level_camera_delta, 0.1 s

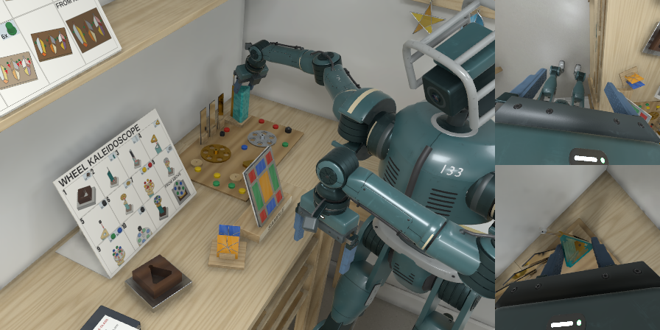R 47 998 1816, -23 90 38, 85 0 52, 51. L 199 804 809, 0 100 0, -69 0 72, 110. Base. Camera 1145, 4 60 80, 100 -6 0

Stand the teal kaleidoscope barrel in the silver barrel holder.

R500491500500500500490 B500500500
